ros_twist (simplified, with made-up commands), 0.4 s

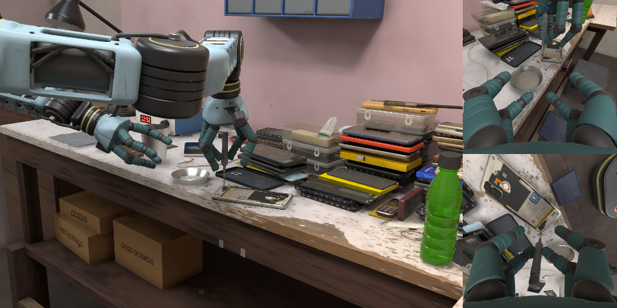R 580 -208 786, 13 8 -99, -90 43 -8, 44, tips 19 -30 131, 19 30 131, -19 9 129, -19 -14 131. L 514 -62 778, 52 -74 -42, -82 -57 0, 87, tips 19 52 131, 19 -51 131, -19 -18 131, -19 18 131. Camera -100 -897 1070, 68 68 -27, 71 -71 1

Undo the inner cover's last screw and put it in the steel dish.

right_twist: {linear: {x: 0.011, y: -0.005, z: 0.003}, angular: {x: -0.01, y: -0.02, z: 0.60}}
right_gripper: {position: 0.044}
right_thumb: {thumb_x: 0.000, thumb_y: 0.000, thumb_z: 0.000}
right_index: {index_x: 0.000, index_y: 0.000, index_z: 0.000}
right_middle: {middle_x: 0.000, middle_y: 0.000, middle_z: 0.000}
right_ring: {ring_x: 0.000, ring_y: 0.000, ring_z: 0.000}
left_twist: {linear: {x: 0.000, y: -0.001, z: 0.000}, angular: {x: 0.00, y: 0.00, z: 0.00}}
left_gripper: {position: 0.086}
left_thumb: {thumb_x: 0.000, thumb_y: 0.000, thumb_z: 0.000}
left_index: {index_x: 0.000, index_y: 0.000, index_z: 0.000}
left_middle: {middle_x: 0.000, middle_y: 0.000, middle_z: 0.000}
left_ring: {ring_x: 0.000, ring_y: 0.000, ring_z: 0.000}
